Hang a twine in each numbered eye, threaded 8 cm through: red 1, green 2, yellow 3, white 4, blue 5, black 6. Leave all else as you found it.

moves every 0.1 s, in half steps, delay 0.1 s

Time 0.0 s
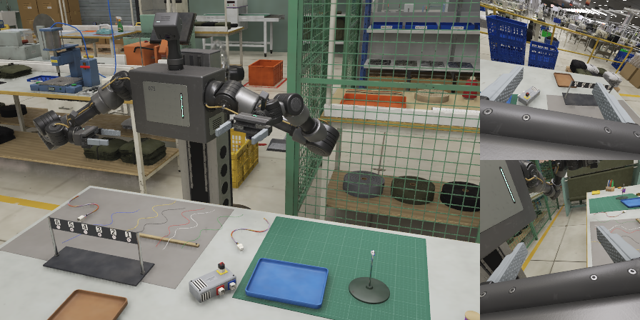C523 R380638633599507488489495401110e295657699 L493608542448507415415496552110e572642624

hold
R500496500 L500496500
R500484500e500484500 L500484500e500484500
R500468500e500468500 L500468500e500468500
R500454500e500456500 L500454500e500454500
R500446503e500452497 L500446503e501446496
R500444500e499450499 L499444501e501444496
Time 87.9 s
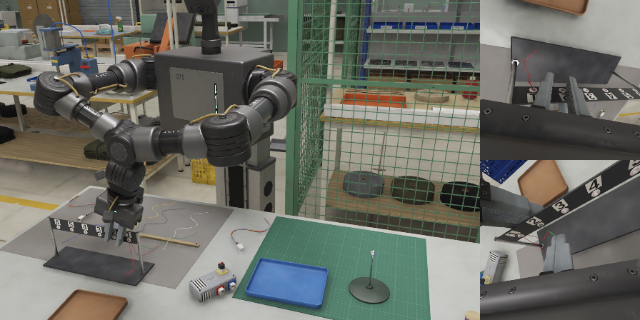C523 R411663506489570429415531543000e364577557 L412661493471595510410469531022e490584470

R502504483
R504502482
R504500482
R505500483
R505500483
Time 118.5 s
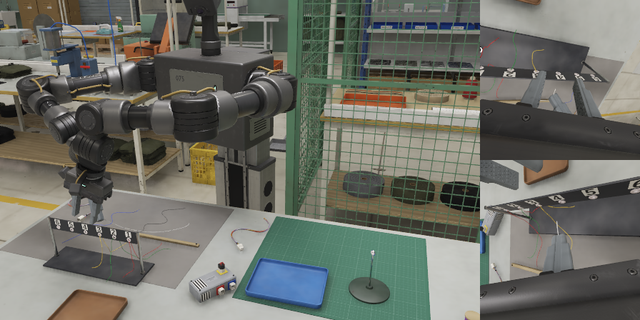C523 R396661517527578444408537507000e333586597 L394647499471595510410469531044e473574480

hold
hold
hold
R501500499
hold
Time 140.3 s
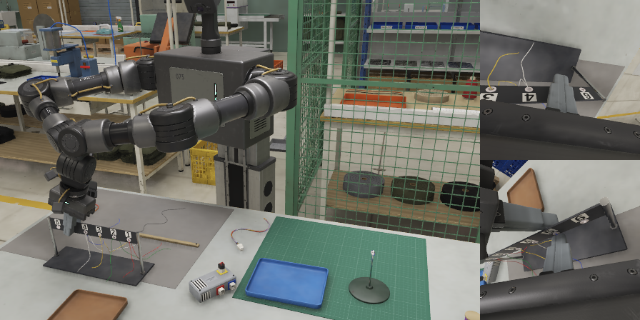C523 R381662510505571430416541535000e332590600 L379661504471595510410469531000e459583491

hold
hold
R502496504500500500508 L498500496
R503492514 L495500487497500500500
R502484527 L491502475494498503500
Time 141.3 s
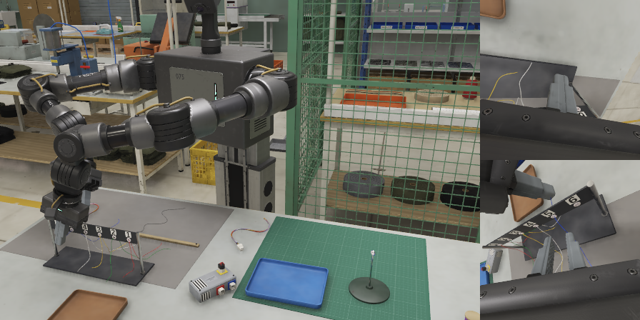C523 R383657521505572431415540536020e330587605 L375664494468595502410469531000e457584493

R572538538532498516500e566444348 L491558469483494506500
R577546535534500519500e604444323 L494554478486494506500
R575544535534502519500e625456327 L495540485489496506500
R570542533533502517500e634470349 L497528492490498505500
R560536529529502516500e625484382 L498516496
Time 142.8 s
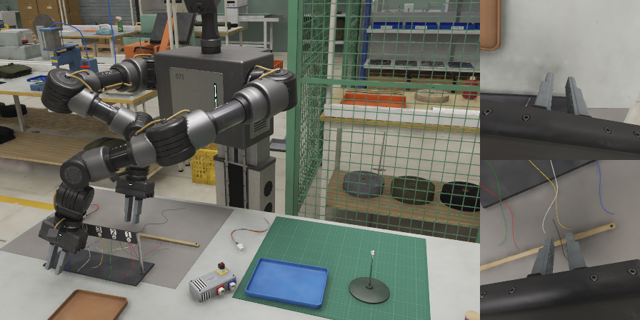C523 R413673538485594470411500545020e374574551 L372678486463592486410469531020e456594496

hold
hold
hold
hold
hold
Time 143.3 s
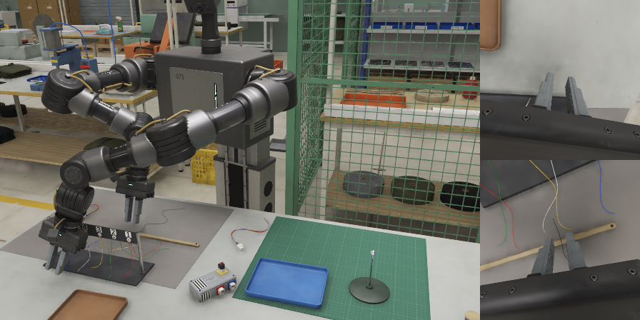C523 R413673538485594469411500545020e374574551 L372678486463592486410469531020e456594496

hold
hold
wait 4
R501506499504498498489 L500480500501500501524
R501512499511496497500 L500458500503500500500
R501518496518494492500 L500436500506502500500
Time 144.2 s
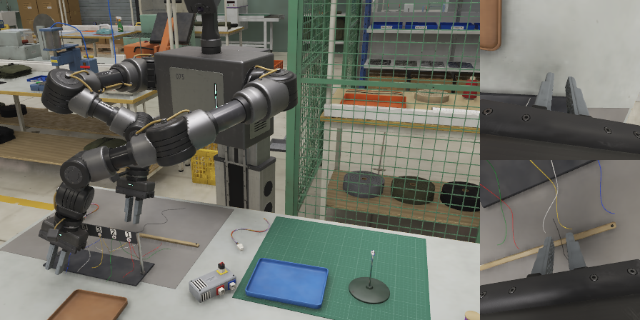C523 R413674538485594470410500544020e373574551 L372677486463592486410469531023e456593496

R501520496521492490500 L500424506507504498500
R500524494522490488500 L500416511508504500500
R501526496524490489500 L501420523511504500500
R501524496524492489500 L503432541514504500500
R501520496522492491500 L503442558517504500500
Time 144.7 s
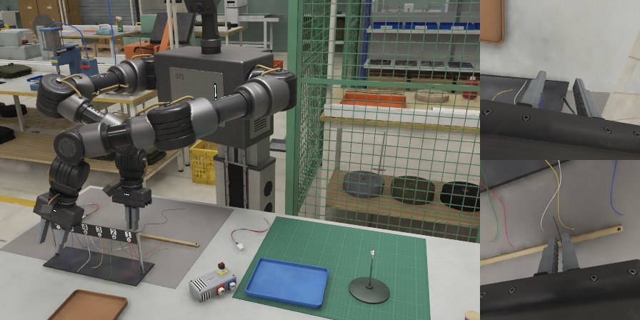C523 R413679537494599487407499538008e367579555 L372659489463592492411467531044e458582492

R500516497515494492500 L503456566517506500500
R500512500510496495500 L503468564514506500500
R500514500506498497500 L503476552511504500500
R500520500 L501484540508502500500
R500520500 L501492520
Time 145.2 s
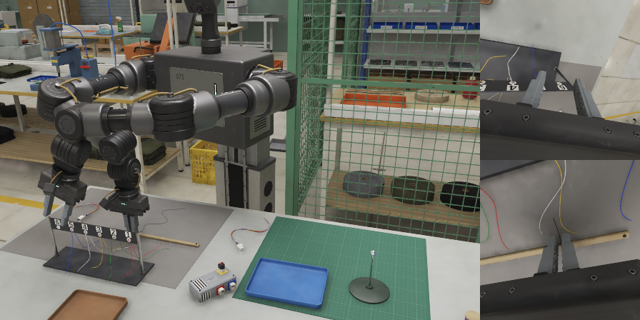C523 R413684536500600500406500533008e366582556 L373648503463593505412463531044e459577491

R500516500 L500498508
hold
hold
hold
R500502500500500500492
hold
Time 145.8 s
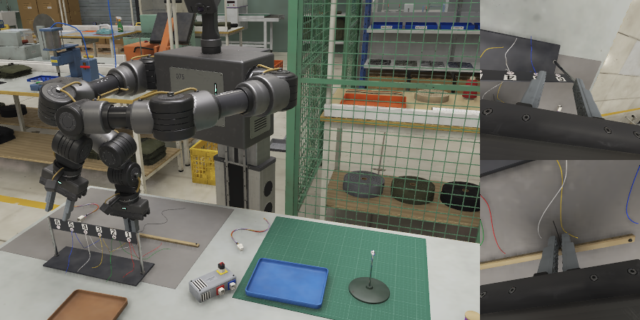C523 R413687536500600500406500533008e366585556 L373647506463593507412462530044e459577491

hold
hold
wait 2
R501498501
R501490501
R500476500
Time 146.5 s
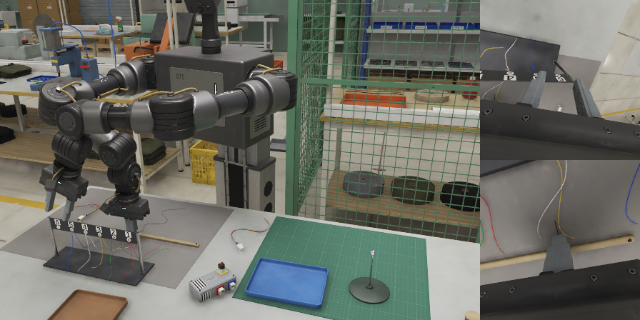C523 R413686536500600500406500534000e366585556 L373647506463593507412462530044e459577491

R500460497497500500500
R500448494492500500500e494452503 Le501500499
R498442487484500502500
R494446480479500502500
R492452476476500502500
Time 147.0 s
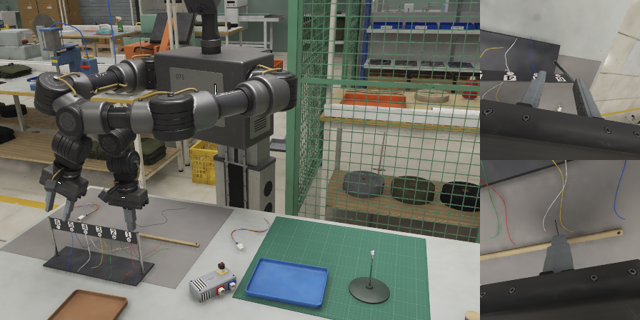C523 R413677535500600494406501533000e365576557 L373647506463593507412462530044e459577491

R494464478480500501500
R495472482484500502500
R495482487490500502500
R498492493
hold
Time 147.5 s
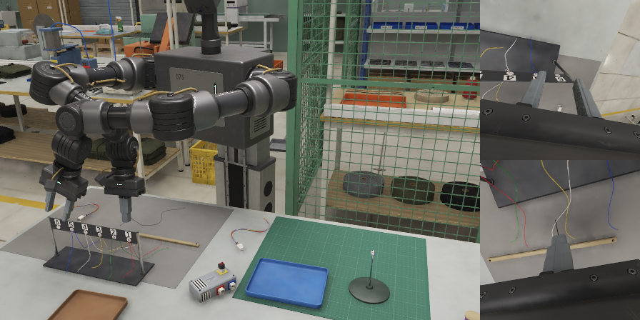C523 R411668530498598479406505533000e362570559 L373647506463593507412462530044e459577491

hold
hold
hold
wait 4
R487486499494498497500
R472472495489496495500
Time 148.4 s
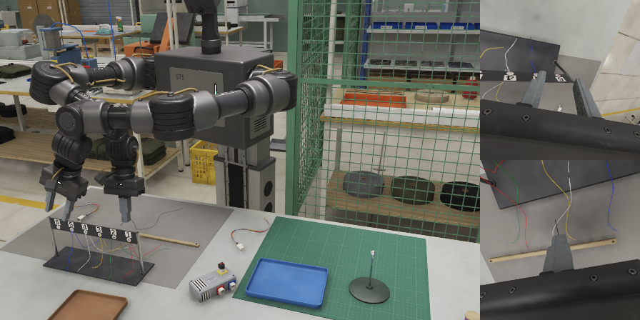C523 R411668530498598479406505533000e362570559 L373647506463593507412462530044e459577491

R455460493483494492500
R445456492480494489500
R433456492476492485500
R425464492471492484500
R414484495468490484500
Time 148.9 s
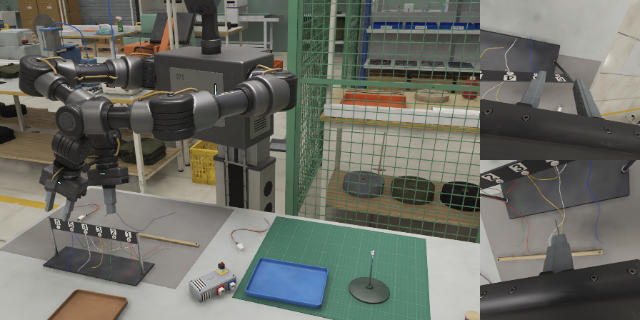C523 R400658528507593465405517526000e346567576 L373647506463593507412462530044e459577491

R411504498468490484500e420564658
R417516501471492484500e440564645
R426520499474494487500
R445520494481494491500
R460512484487496493500
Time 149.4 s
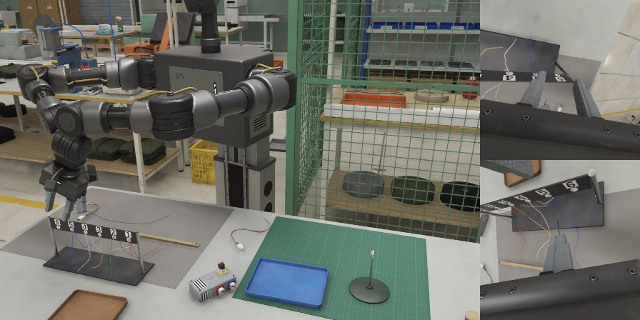C523 R380659527522580444407534513000e328581612 L373648506463593507412463530044e459577491

R480510481
R491508483
R498504487499500501500
hold
hold
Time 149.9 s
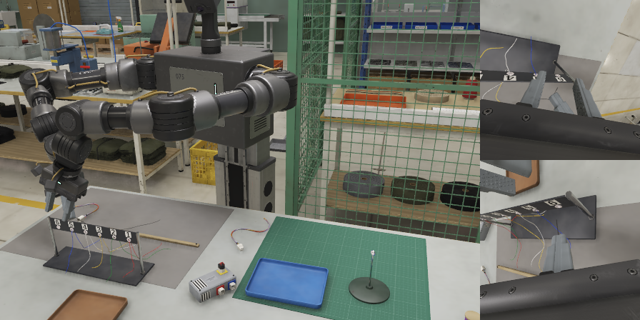C523 R374661524525576440408538509000e327585616 L373647506463593507412462530044e459577491

hold
hold
hold
hold
hold
hold
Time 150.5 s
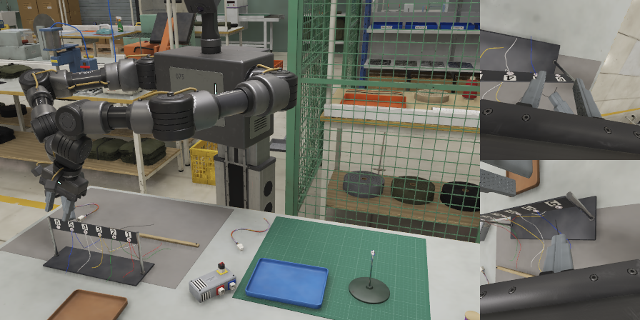C523 R374661524525576440408537509000e327585616 L373647506463593507412462530044e459577491

R498502496
R497506492
R495510487
R495510485
R497508486
R498506490
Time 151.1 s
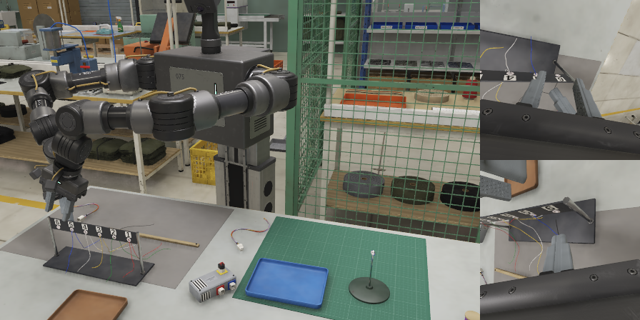C523 R373663521525576440408537509000e328586614 L373647506463593507412462530044e459577491

R497504494
R498502496
hold
hold
hold
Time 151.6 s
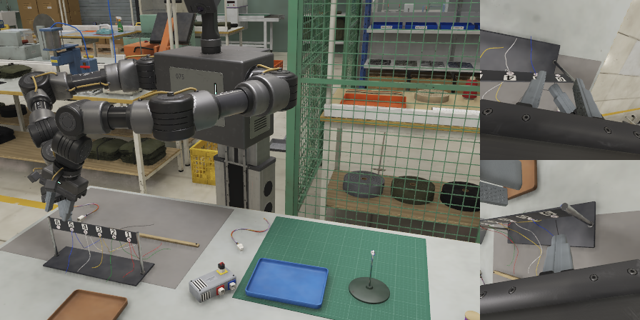C523 R372664520525576440408537509000e328587612 L373647506463593507412462530044e459577491

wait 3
R500500497
hold
R498498496
R498498496
R498496493
R500498494 L500500500500500500478
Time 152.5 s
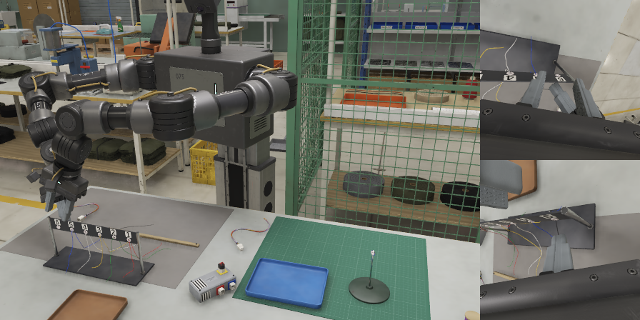C523 R372664519525576440408537509000e328587612 L373647506463593507412462530044e459577491

R498496493 L497508500
R498496490 L494516503
R497494486 L490528505
R495494482 L487532505
L485538505
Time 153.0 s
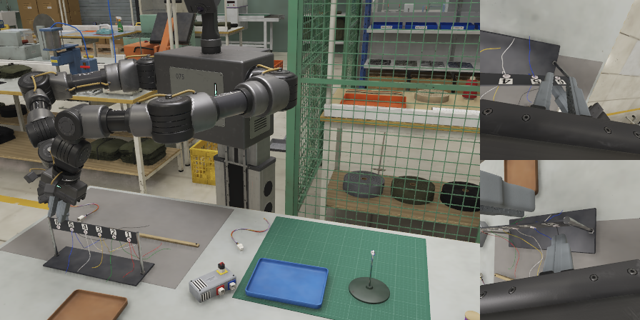C523 R371663516525576440408537509000e329586610 L372651506463593507412463530022e458579493

L486538506
L489534506
L490528505
R500500500 L492520503
L494512503
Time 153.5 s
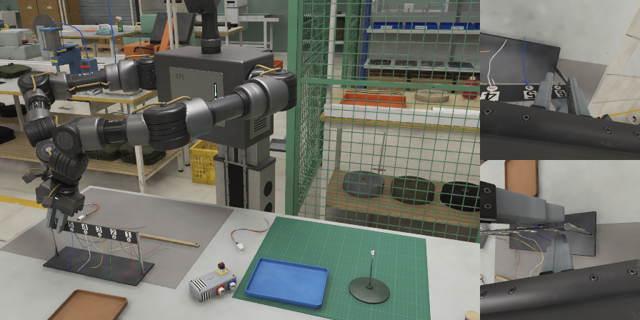C523 R371662515525576440408537509000e329586609 L368659507463593507412463530022e454584496

L497506500
hold
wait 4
L501500501
L501500501500500500478
hold
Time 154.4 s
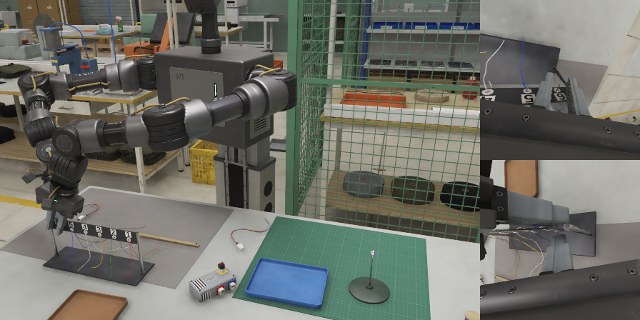C523 R371662515525576440408537509000e329586609 L368661508463593507412462530022e454585497

hold
hold
R500500500500500500512
hold
hold
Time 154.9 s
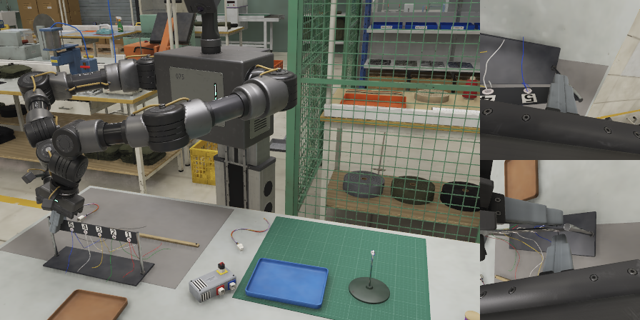C523 R371662515525576440408537509000e329586609 L368661508463593507412463530000e454585497

hold
R501498501500500500508
R502494510 L497500494499500501500
R502490518 L495500485
R501484531 L492502473496498502500
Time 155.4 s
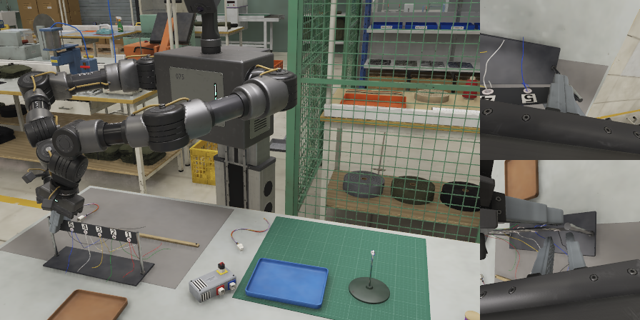C523 R371662515525576440408537509020e329586610 L368661507463593507412462530000e454585497

R503478541500500500540 L488504464492496503500
R507470548500500500540e491478541 L483508454490496505500
R515466548499500501536e491472538 L482510447489496506500
R527464542499500504500e495472526 L480518445487494507500
R538462533500502506500 L484530450486492506500
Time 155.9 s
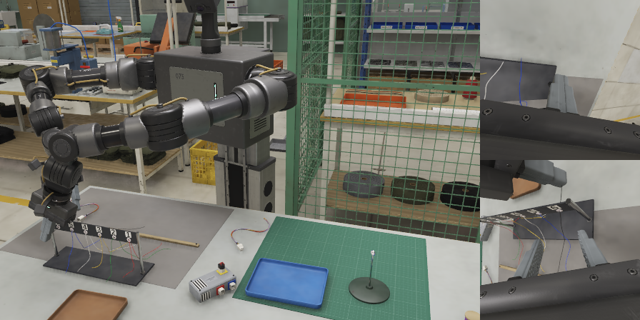C523 R372656526524576439408537509060e327581619 L364662498460592501413462530000e452586499

R547458523500502508500 L486538459485492508500
R551460518499502510500 L489546468485494508500
R554460515499502510500 L492546476486494509500
R553460517497504509500 L494538480487494507500
R551462516497502509500 L495528487492496506500
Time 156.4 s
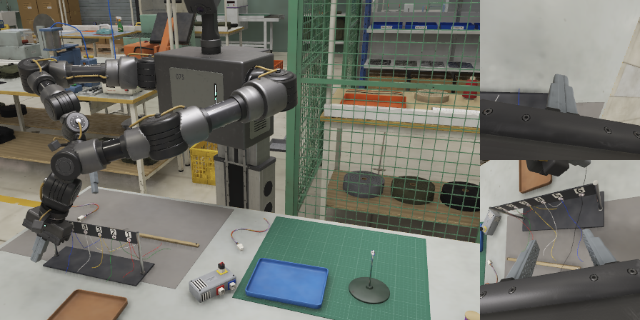C523 R384646532518577438405530511070e327574616 L361672488455588487413460530000e451593502

R546466513497502509500 L497518492494498503500
R536474512500502506500 L498510496496498502500
R526482508500502506500 L500502497499498501520
R514490505500500503500
L500498500500500500500
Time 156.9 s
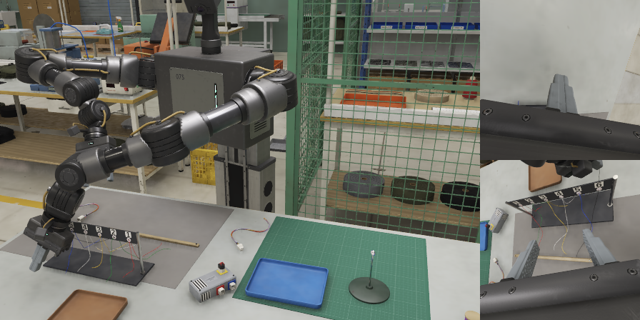C523 R394639535512576437404525512070e332564604 L360676486453586482414459530000e451596502

hold
hold
hold
hold
hold
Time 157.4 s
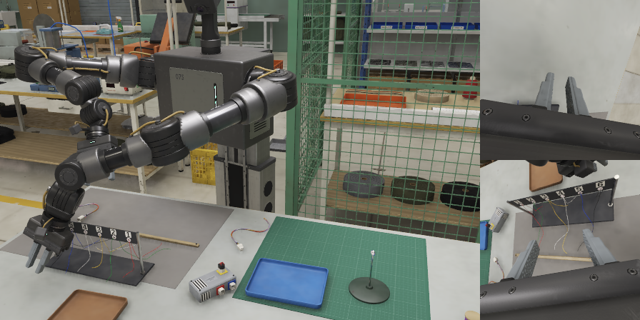C523 R394638536511576436404524512070e332563603 L360676486453586482414459530020e451596502

hold
hold
hold
hold
hold
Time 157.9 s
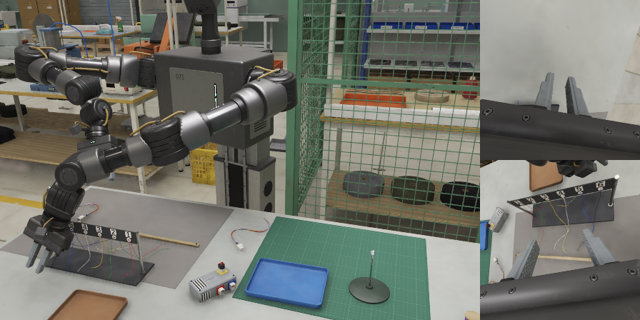C523 R394638536511576437404524512070e332563603 L360676486453586482414459530020e451596502

hold
hold
L501482501501502499540
L501460501504502498540
L500436500506502497540
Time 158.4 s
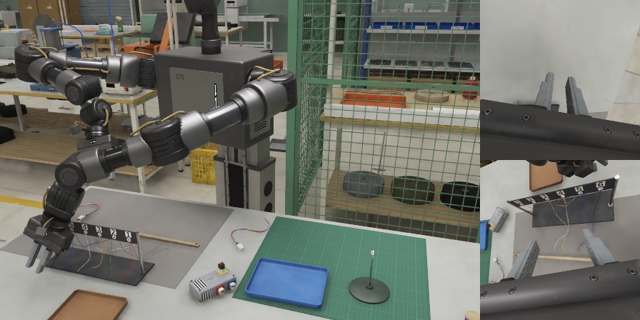C523 R394638536511576437404524512070e332563603 L360675486453587482414460530020e451596502

L503428503507502496540
L507416504507504496538e505438486
L516418504507504496500e509436479
L528420505507504493500
L543428507505502491500
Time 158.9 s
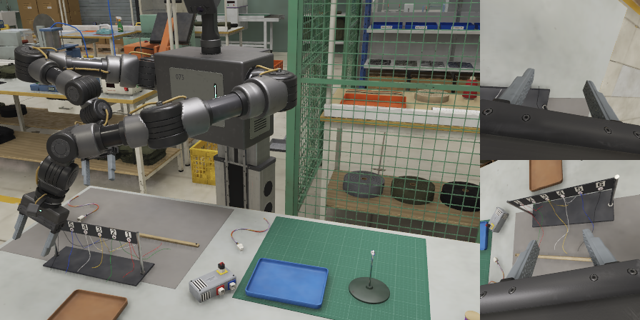C523 R394638536511576437404524512070e332563603 L361657486455589488413460530080e453582498

L555434508503502491500
L565440509501502490500
L571442509501502490500
L574444512501502487500
L572446511501502487500e542448473
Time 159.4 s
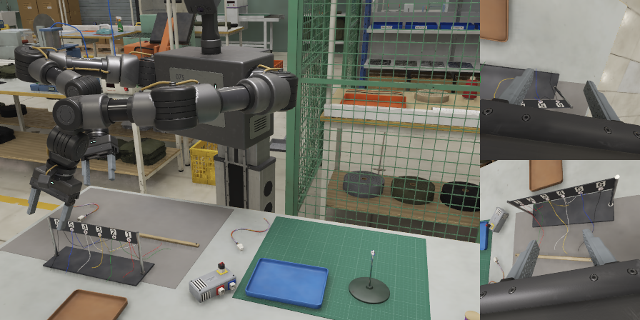C523 R394638535511576437404524512070e332563603 L375640489462592491411466531080e462570489

L572446511500502489500e540434480
L567450508501500490500e541426486
L558458508501500490500e534428496
L544468506e525444499
L531478505500500494500e518462501
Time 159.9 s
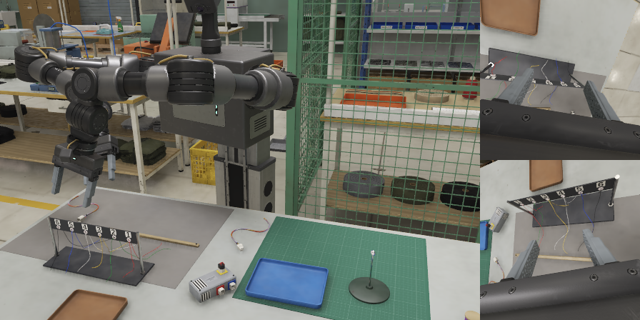C523 R394638535511576437404524512070e332563603 L392627491469595491409474532080e472554484

L517490502e510480501
hold
hold
hold
hold
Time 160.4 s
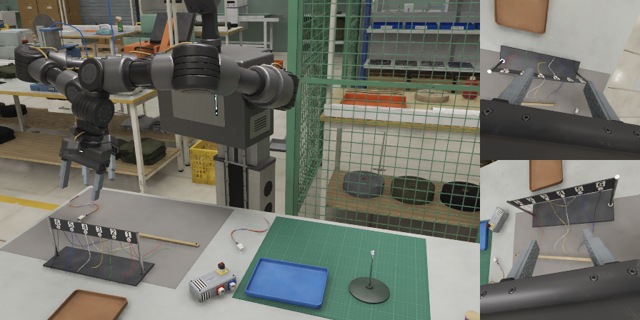C523 R394638535511576437404524512070e332563603 L396625492472595491408476531080e474549485

hold
hold
hold
hold
hold
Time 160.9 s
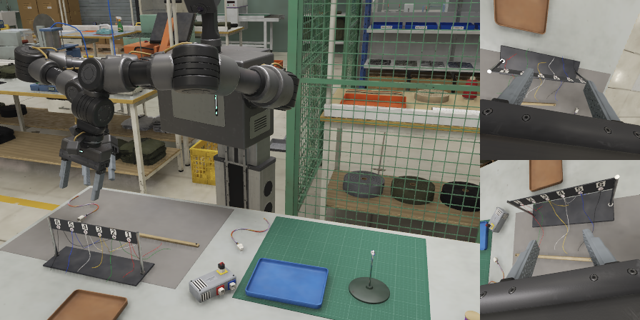C523 R394638536511576437404524512070e332563603 L396625492472595491408476532080e474549485

done
